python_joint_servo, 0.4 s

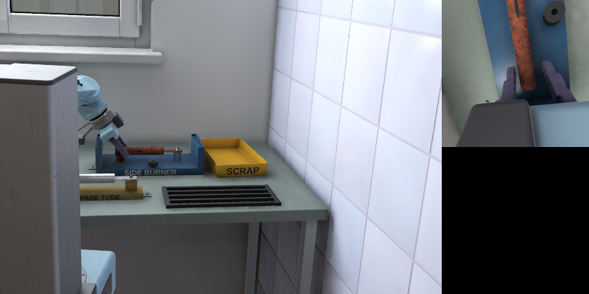R joints -23 85 -67 35 12 79 56, 807 1 59, 19 -55 -81, -97 -22 -8, 41. Torso joints 492. Base. Camera -752 -306 527, 96 2 -28, 3 -100 5
arm.servo_j([-0.402, 1.477, -1.175, 0.617, 0.205, 1.379, 0.981])
arm.gripper.move(0.041)
torso.move(0.492)
base.move(0.000, 0.000, 0.000)

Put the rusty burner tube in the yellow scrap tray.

arm.servo_j([-0.424, 1.472, -1.167, 0.673, 0.219, 1.338, 0.982])
arm.gripper.move(0.010)
